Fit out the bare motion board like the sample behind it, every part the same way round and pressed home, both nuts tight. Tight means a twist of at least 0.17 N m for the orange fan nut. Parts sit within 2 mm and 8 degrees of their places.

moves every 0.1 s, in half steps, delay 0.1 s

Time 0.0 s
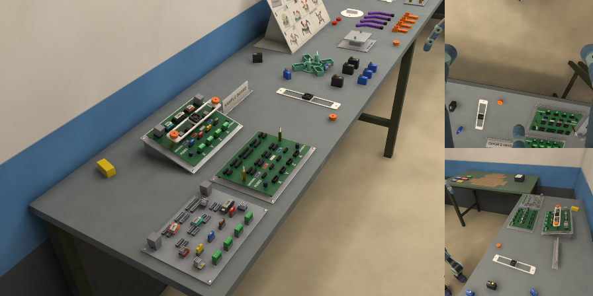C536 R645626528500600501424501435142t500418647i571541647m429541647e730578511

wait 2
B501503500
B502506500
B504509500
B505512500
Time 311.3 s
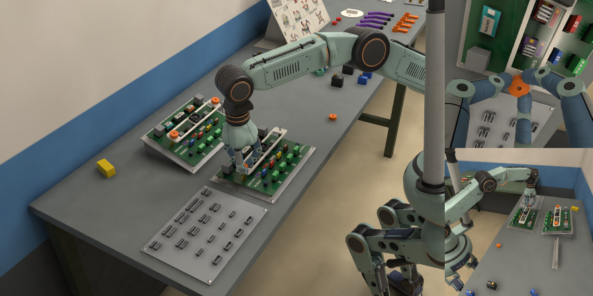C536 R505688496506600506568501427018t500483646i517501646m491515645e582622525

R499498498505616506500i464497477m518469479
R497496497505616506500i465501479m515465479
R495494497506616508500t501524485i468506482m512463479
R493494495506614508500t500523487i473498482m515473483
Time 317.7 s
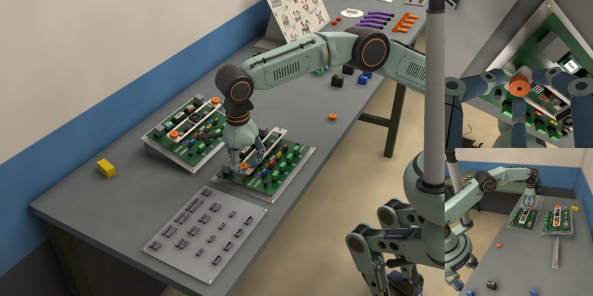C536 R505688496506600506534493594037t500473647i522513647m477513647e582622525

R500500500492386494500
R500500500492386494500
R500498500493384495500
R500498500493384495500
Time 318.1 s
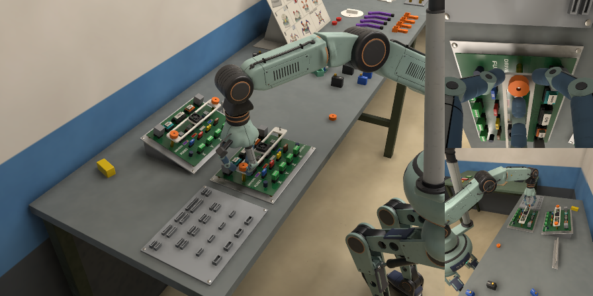C536 R505688496505600506440499580037t500473647i522513647m477513647e582622525

R500500500495386494500
R500502500494384492500
R500502500494384492500
R500500500493386495500
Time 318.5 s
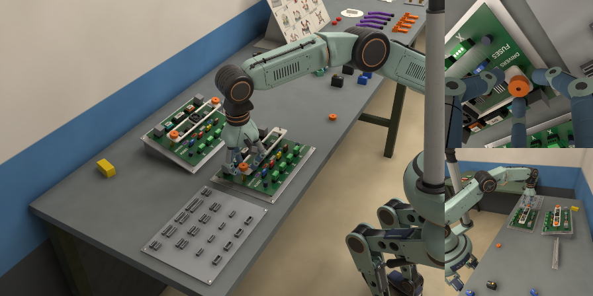C536 R505688496506600506400505505037t500473647i522513647m477513647e582622525

R500498500493386495500
R500498500494384492500
R500502500494386492500
R500502500493386495500
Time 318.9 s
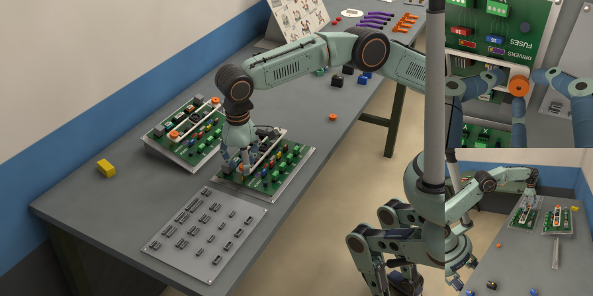C536 R505688496506600506424508435037t500473647i522513647m477513647e582622525

R500498500493386495500
R500498500495384494500
R500502500495384494500
R500500500493384495500
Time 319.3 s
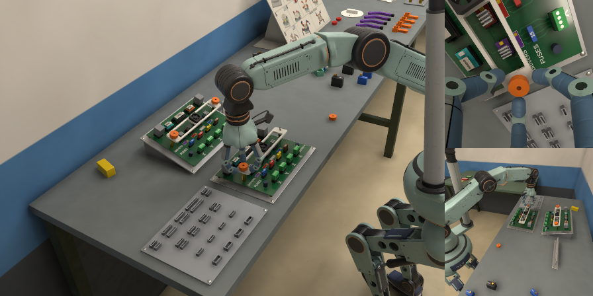C536 R505688496505600506501506400037t500473647i522513647m477513647e582622525

R500498500492384494500
R500500500494386492500
R500502500495386494500
R500500500493384495500
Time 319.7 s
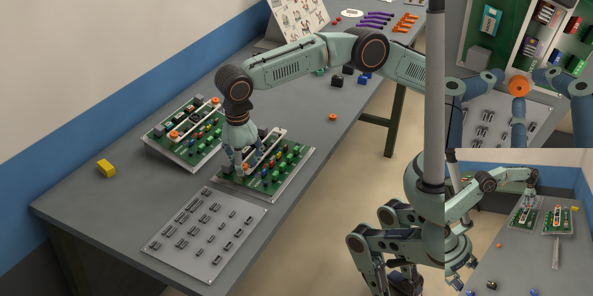C536 R505688496506600506583498445037t500473647i522513647m477513647e582622525

R500498500493392495500
R500500500497434497500
R500500500499476498500
hold
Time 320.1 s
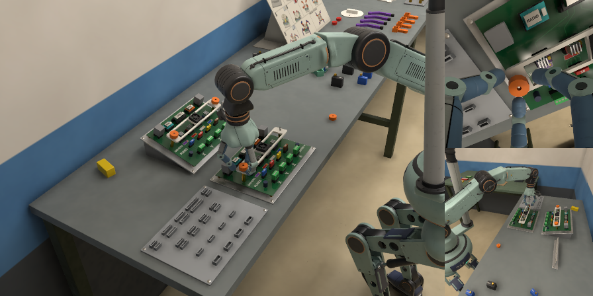C536 R505688496505600506600494504037t500473647i522513647m477513647e582622525

hold
Rt500505500i495497500m505497500
R499500498500502500500
Rt500505500i495497500m505497500
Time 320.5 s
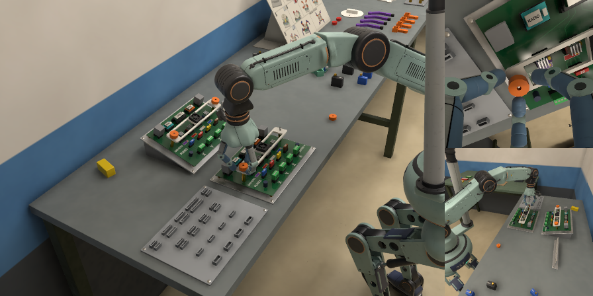C536 R505688496506600506600494504032t500476647i521512647m479512647e582622525

R500500500500504500500t500505500i495497500m505497500
R501500502501510502500t500505500i495497500m505497500
R500500500501522502500t500505500i499499500m505497500
R500500500503558503500t500501500i498499499m502499499
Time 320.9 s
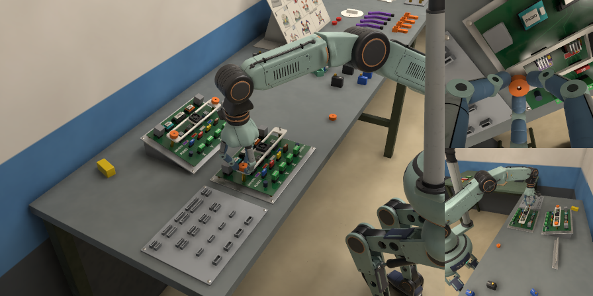C536 R505688496505600506600495498022t500481647i516509648m483509648e582622525

R500502500507594505500t500510495i485493492m514492492
R500502500507610505500t500520489i472487482m524484482
R500500500505614506500t500526484i465483474m531477474
R500500500505614506500i465487475m527476476
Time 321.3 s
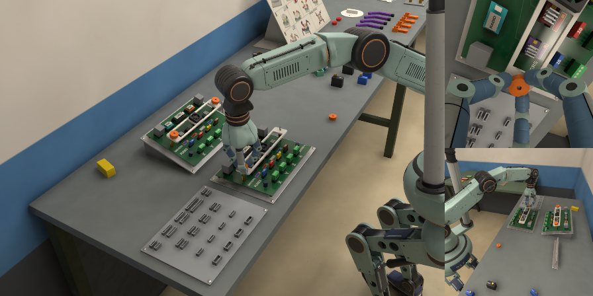C536 R504688496506600506575500434018t500483646i517504646m489513646e582622525

R501498502508614506500i463491476m523473478
R499498498508616506500i464496477m520470478
R500496497505616506500i465500479m517466478
R497496497505614506500t501524486i467505482m513463479
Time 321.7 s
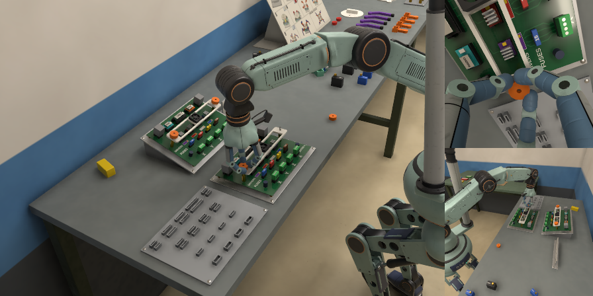C536 R505689497506600507499507400016t500485645i513493643m498518643e582621525

R495494497505614506500t500523487i472498482m516473481
R490492498506614508500
R490492498506616508500t500523487m511474485
R490492498506614508500i476501485m502481494
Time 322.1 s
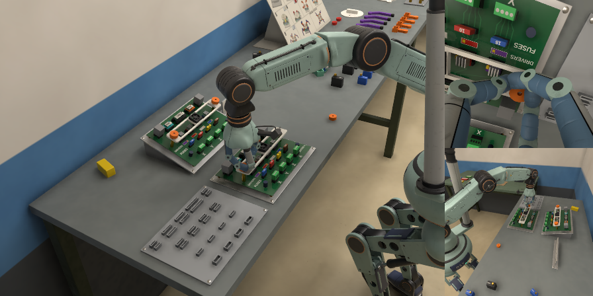C536 R506689497506600507423509436011t500487644i507489640m514507632e582621525

R489492499506614508500
R489494499505616509500t500523487i474501484m501486496
R490498498505614509500t500524486m504487494
R490500498506614508500t500525485i472501483m507487492
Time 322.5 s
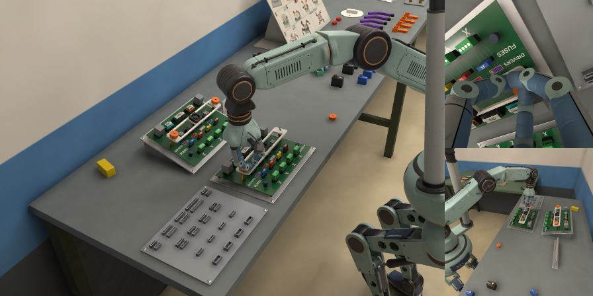C536 R506688497506600506402505517008t500489645i508488640m511503634e582621525

R485502497506614508500t500525485i471500481m508487491
R482500497506616508500i471502482
R483502501506616508500
R484502506506614508500
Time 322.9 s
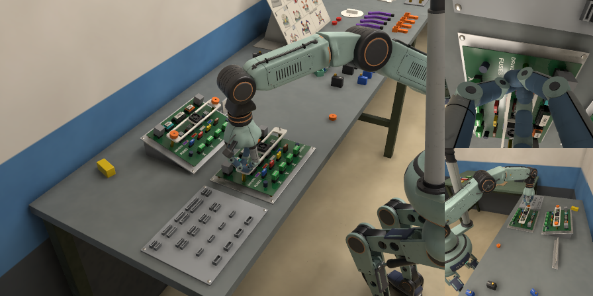C536 R507688495507600506449498586009t500491645i508486640m512501635e582621525

R486502509506616508500i470502482
R489502512509618508500
R489502515509616508500
R487502516508616506500
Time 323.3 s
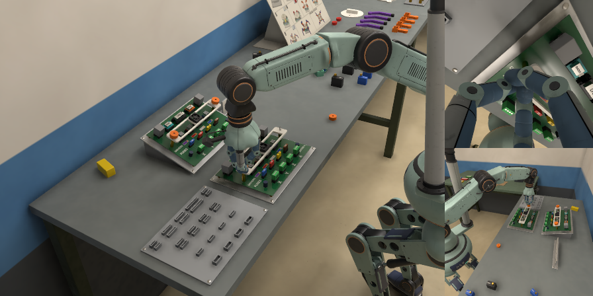C536 R506688494506600506532493594008t500493645i509486640m512500634e582621524

R490502519508608506500t500500501i493516503m485501510
R492502522505568503500t500509495i482509495m495495503
R494502524t500517489i472504485m505490494
R495504522503504500500t500522484i467501479m511488488
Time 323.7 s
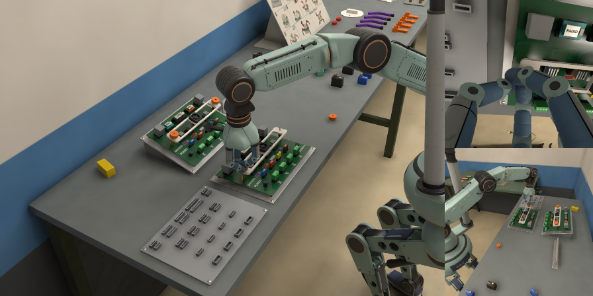C536 R505688493506600505581493558007t500493645i510486641m510500636e582622524

Rt500521485m510488489
Ri468502480
Rt500519487i470501481m509489490
Rt500511492i477505488m501496498
Rt500494500i495515500m483507508
Rt500481502i511524505m469515511
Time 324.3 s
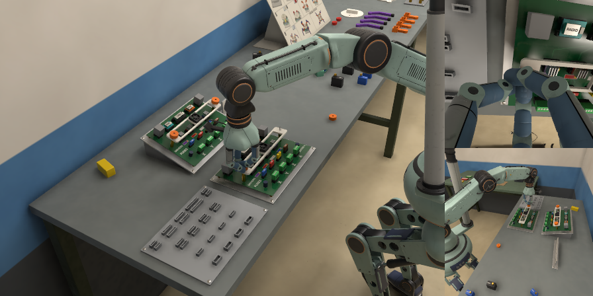C536 R505688493505600505581493558007t500494644i510485641m511500635e582622524

Rt500479503i514525506m469515512
Ri513524507m467515510
Rt500495501i512518505m471515509
Ri503508501m471516509
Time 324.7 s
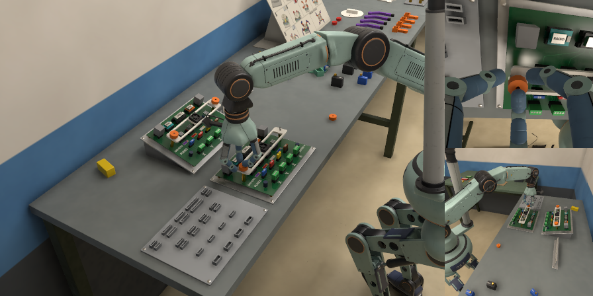C536 R504687497505600506582493557024t500473647i522509646m491505640e582622525

Ri500503500m471516509
Rm472515509
Rm492505503
R500500500500500500500m510495499
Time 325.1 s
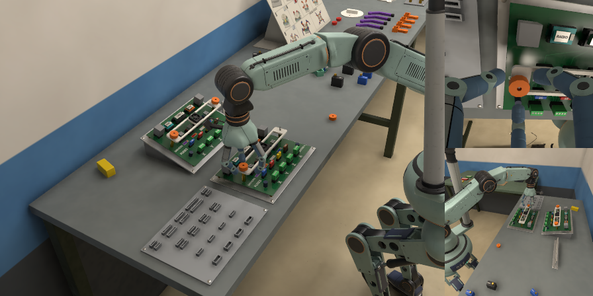C536 R505688496506600506582492557046t500474647i523514647m465520649e582622525

Rm515492498
Rm511494498
Rm506497498
hold
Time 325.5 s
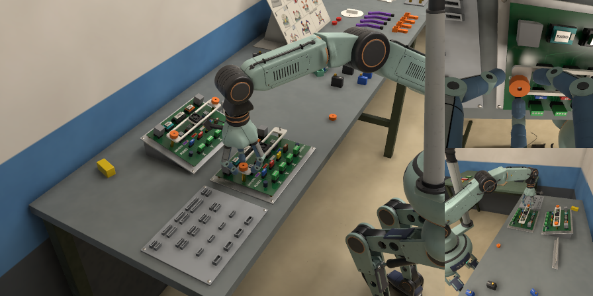C536 R505688496506600506582492557038t500474647i523514647m475514647e582622525

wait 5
R500500500500498500500
R500500500500494500500
R500500500499484498500
R500500500496446498500
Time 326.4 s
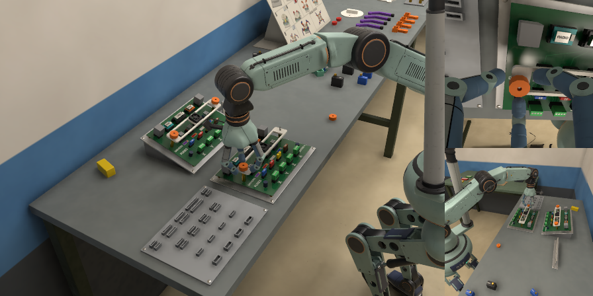C536 R505688496506600506581492558037t500474647i523514647m477513646e582622525

R498500501495408497500
R500498500495388494500
R500500500494386492500
R500500500492384494500
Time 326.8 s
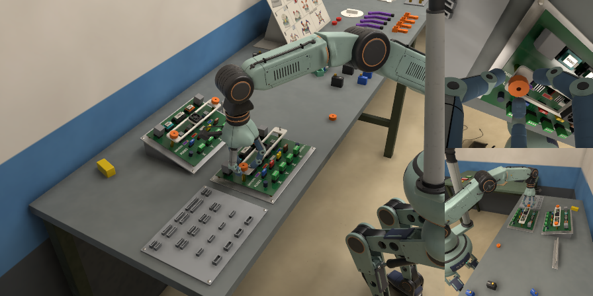C536 R505688496505600506533492594037t500474647i523514647m477513646e582622525

R500500500493386495500
R500500500493384495500
R500500500494386492500
R500500500494386492500
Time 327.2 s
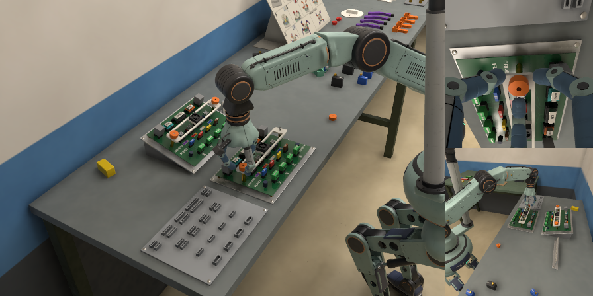C536 R505688496505600506449497586037t500474647i523514647m477513646e582621525

R500500500493386495500
R500500500493386495500
R500500500495386494500
R500500500495386494500
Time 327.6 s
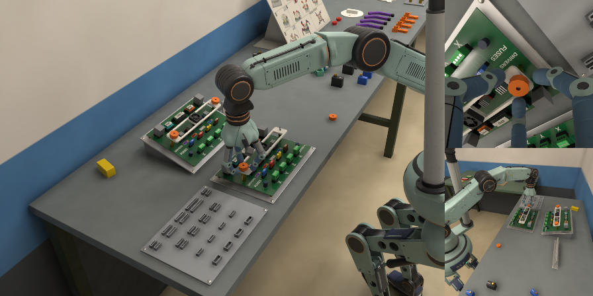C536 R505688496505600506401504517037t500474647i523514647m477513646e582621525

R500500500494384492500
R500500500494384492500
R500500500492384494500
R500500500492384494500
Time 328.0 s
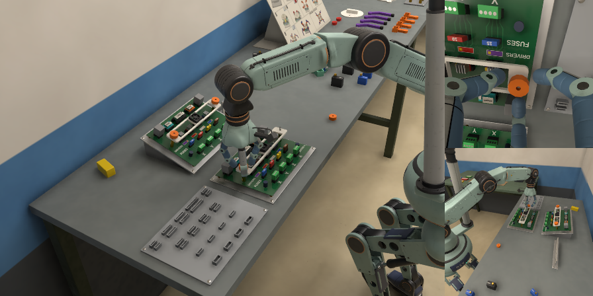C536 R505688496506600506424508436037t500474647i523514647m477513646e582622525

R500500500493386495500
R500500500495386494500
R500498500495386494500
R500500500493386495500
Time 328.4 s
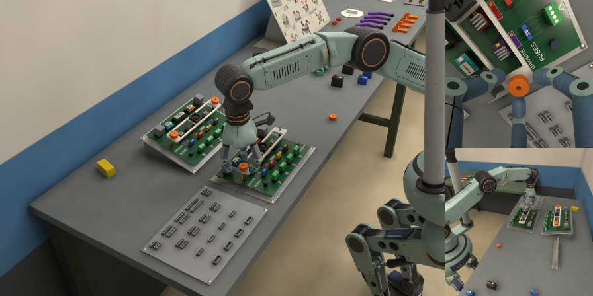C536 R505688496506600506501506400037t500474647i523514647m477513646e582622525

R500500500493384495500
R500500500495384494500
R500500500494386492500
R500500500492386494500
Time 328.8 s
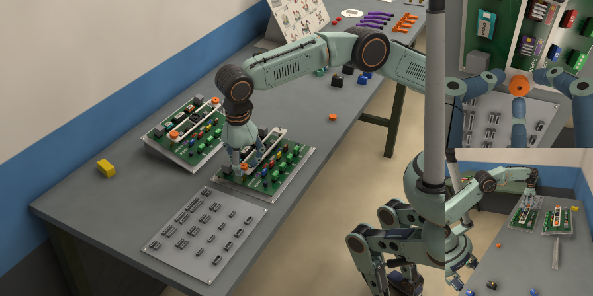C536 R505688496505600506577500436037t500474647i523514647m477513646e582622525

R500500500493392495500
R500500500497432497500
R500500500499478498500
hold
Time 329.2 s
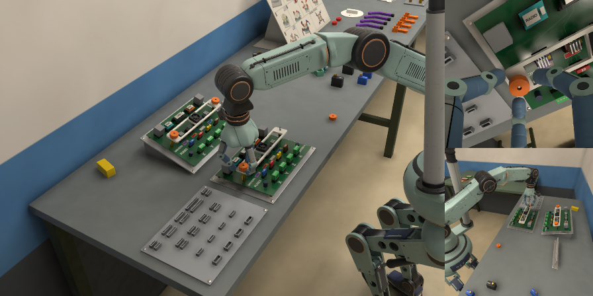C536 R505688496505600506600494503037t500474647i523514647m477513646e582622525

R500500500500500500500
R500500500t500506499i496497500m504498500
hold
R501500502500502500500t500506500i496497500m504498500
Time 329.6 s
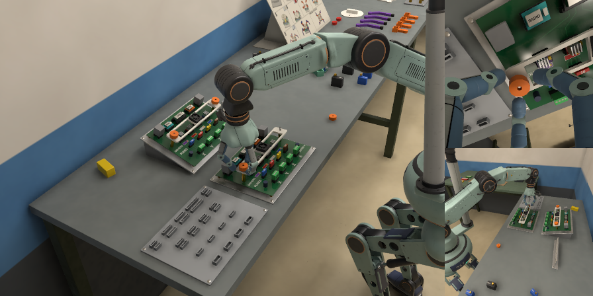C536 R505688496506600506600494504035t500475647i522513647m478513646e582622525

R501500502500504500500t500504500i496498500m504498500
R500500500500504500500t500504500i496498500m504498500
R500500500501510502500t500501500i496498500m504498500
R500500500501522502500i496498500m504497500
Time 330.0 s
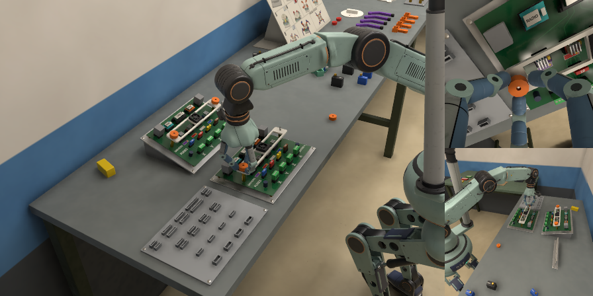C536 R505688497506600506600494502024t500481647i518510647m483510646e582622525

R500500500503558503500t500499500i498499500m499500500
R500500500505594506500t500511496i488494494m511493494
R500500500507610505500t500521490i476488485m522485485
R499500498507614505500t500527484i468484475m531479475
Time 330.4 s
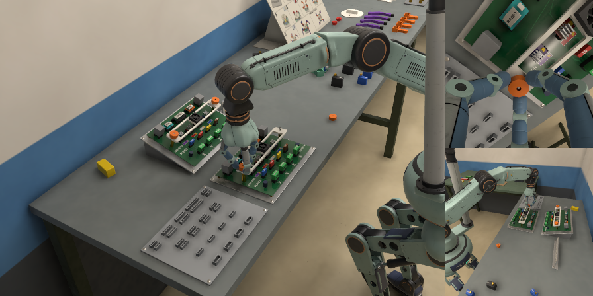C536 R505688497505600506596497471023t500480647i517508647m484511647e582621525

R500500500507614505500t500523486i470488479m525480480
R503498500506614508500t500523486i467491478m521476480
R502496499506614508500t500524486i466495479m519471480
R500496497505616506500i466499480m516467480
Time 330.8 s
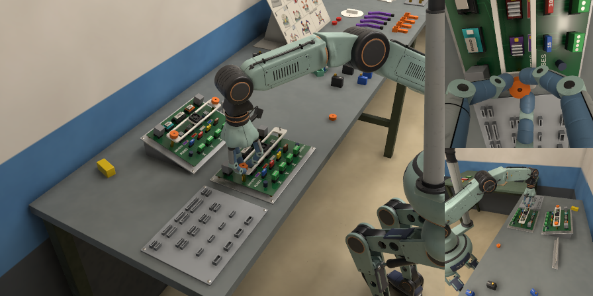C536 R505689497505600506531504405018t500485645i516498644m494517644e582621525

R495496497505616506500t501523486i469504483m514465480
R495494497505614506500i473499483m516473482
R492492499506614508500
R492492499506616508500i478502486m509475487
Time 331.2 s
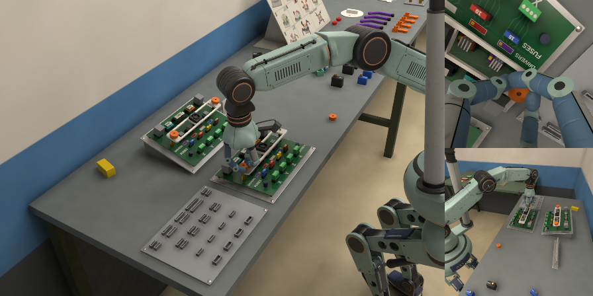C536 R506689497506600506457508410014t500486645i508490640m502518640e582621526

R492490499506616508500t500524487i477502486m507475488
R490492498506614508500m499482496
R489492499505614509500i477502485m498484498
R489496499505614509500t500524486i475501485m502487496
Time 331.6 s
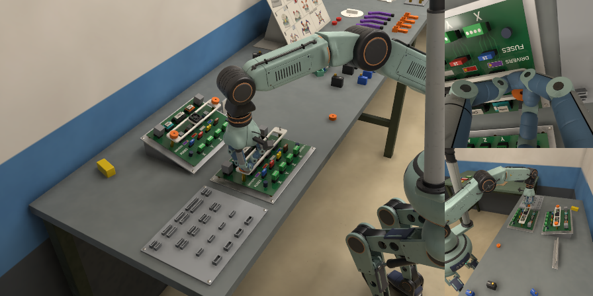C536 R506689497506600507401507485010t500488645i508489640m512505632e582621525

R489500499506616508500t500524485i474501484m505488493
R486502499506616508500t500525485i473500483m507488492
R485502497505614509500i472501483m507488492
R484502500506616508500
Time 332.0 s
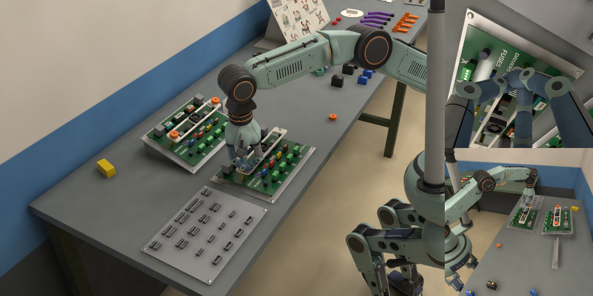C536 R507688496506600506424500565007t500490645i509488640m510502635e583621525

R484502506506616508500
R481502508506614508500
R483504511508616506500
R486502514509616508500
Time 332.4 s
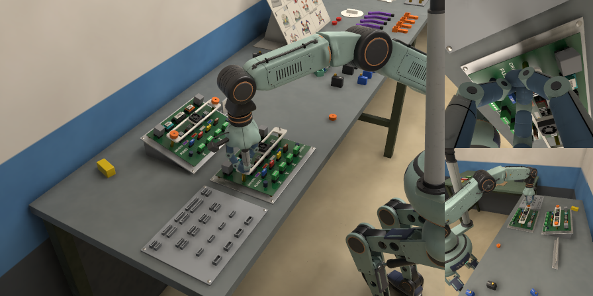C536 R506688494506600505500495600007t500493645i509487640m511501635e582621525

R486502517509616508500
R487502519508606506500
R491502523505568503500t500495503i495516507m486501512
R492502525504526502500
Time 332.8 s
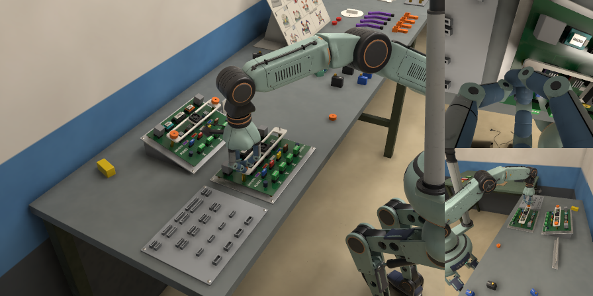C536 R506688493506600505574492566005t500495644i509486640m511501635e582622524

hold
R495508522t500509495i484512496m495498502
Rt500517490i481506490m504496495
Rt500511493i487509494m498500499
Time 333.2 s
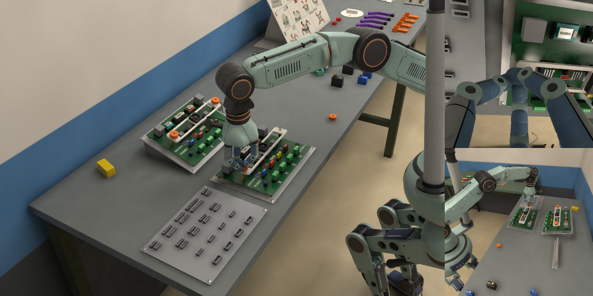C536 R505686495505600505581493558007t500487648i510487644m504498641e582621525

Rt500496498i500516501m483508505
Rt500486500i511522504m473513508
Rt500485501i513523505m471514509
Ri514522506m471516509
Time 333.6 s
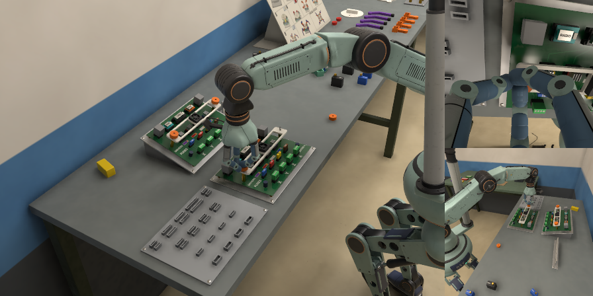C536 R504687496505600506582493557005t500484646i512491641m499501639e582622525

Rt500496500i509515503m473517508
Ri502506501m473518509
Ri499501500m473518508
Rm474517508
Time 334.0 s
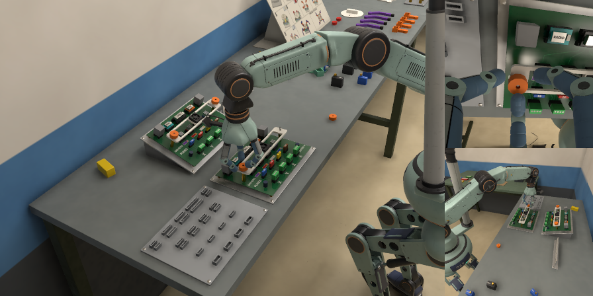C536 R504687497505600506582493557032t500474646i524515647m485508641e582622525

Rm502499501
Rm512492499
Rm515491498
hold
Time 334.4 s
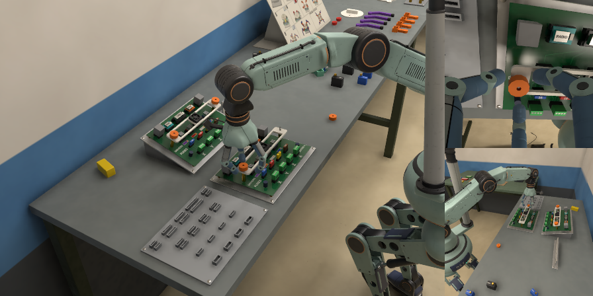C536 R505688496506600506582492557044t500474646i523513647m468519649e582622525

hold
hold
hold
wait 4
R500500500500498500500
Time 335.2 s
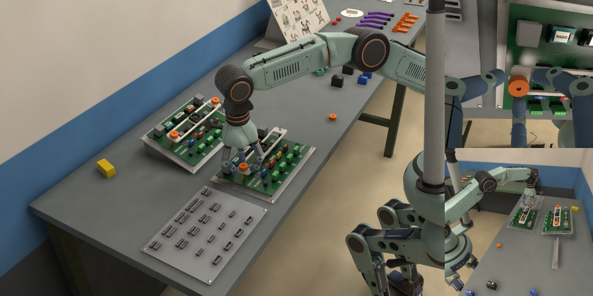C536 R505688496506600506581492557037t500474646i523513647m477513647e582622525

R500500500500494500500
R500500500499484498500
R500500500496448498500
R500500500493408495500
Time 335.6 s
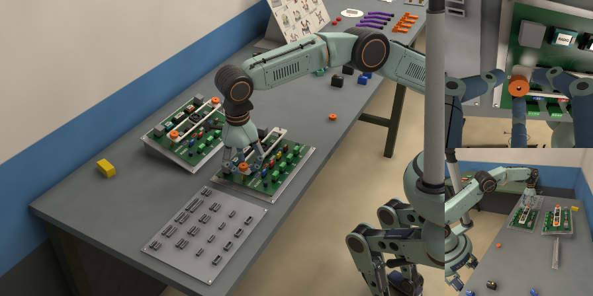C536 R505688496506600506575492566037t500474646i523513647m477513647e582622525

R500500500493388495500
R500502500495386494500
R500500500495386494500
R500500500492384494500
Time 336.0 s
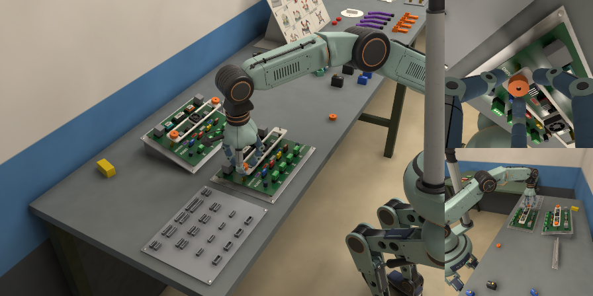C536 R505688496505600506501493600037t500474646i523513647m477513647e582621525

R500498500492386494500
R500500500495386494500
R500502500495386494500
R500500500492384494500
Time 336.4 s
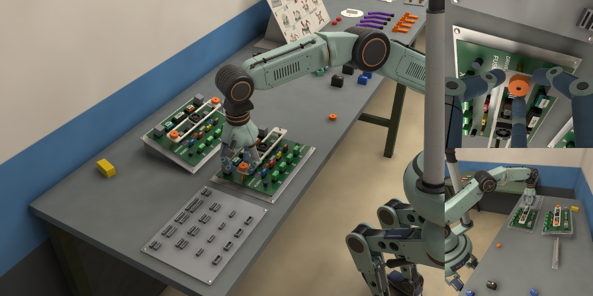C536 R505688496505600506425500566037t500474646i523513647m477513647e582621525

R500498500492384494500
R500500500495386494500
R500502500495384494500
R500500500494384492500
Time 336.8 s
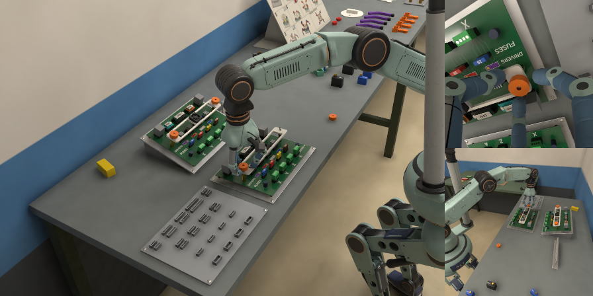C536 R505688496505600506401506485037t500474646i523513647m477513647e582621525

R500498500492386494500
R500500500492386494500
R500500500495384494500
R500500500495386494500
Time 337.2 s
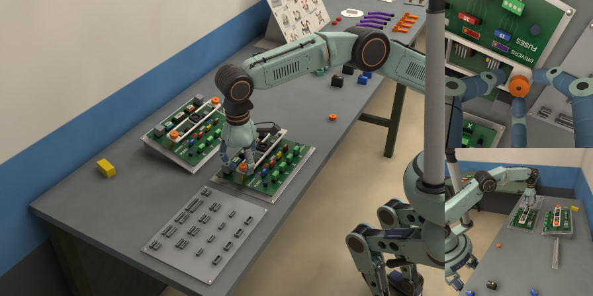C536 R505688496506600505440508421037t500474646i523513647m477513647e582621525

R500500500493386495500
R500500500493384495500
R500500500495384494500
R499500498494386492500
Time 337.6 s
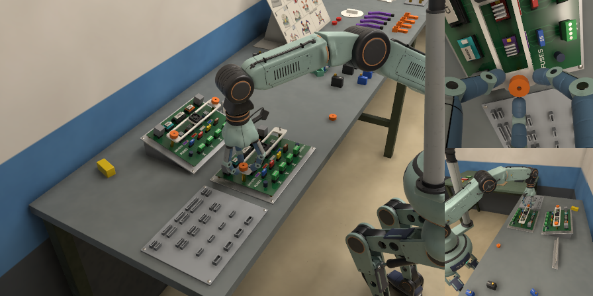C536 R505688497505600506532504406037t500474646i523513647m477513647e582621525

R500500500492384494500
R500500500493384495500
R500500500493386495500
R500500500495394494500
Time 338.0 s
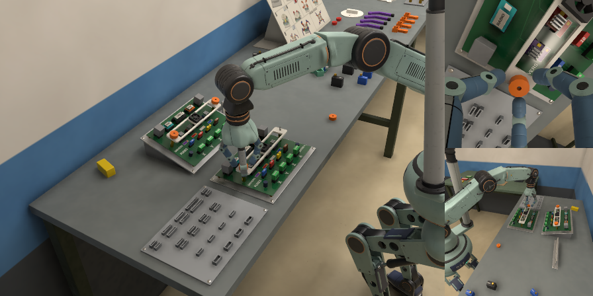C536 R505688496505600506593497464037t500474646i523513647m477513647e582621525

R500500500497434497500
hold
hold
hold
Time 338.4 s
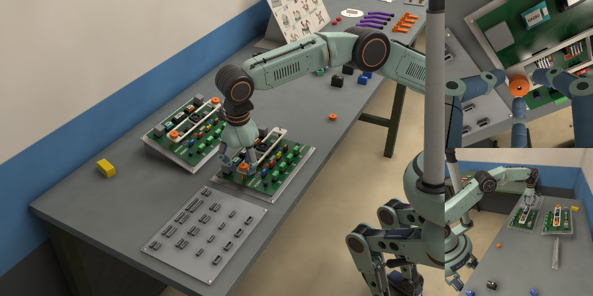C536 R505688496505600506600495504037t500474646i523513647m477513647e582622525

Rt500504500i496497500m505497500
hold
R500500500500502500500t500504500i496498500m505497500
R500500500500506500500t500504500i495498500m505497500
R500500500500510500500t500504500i495498500m505497500
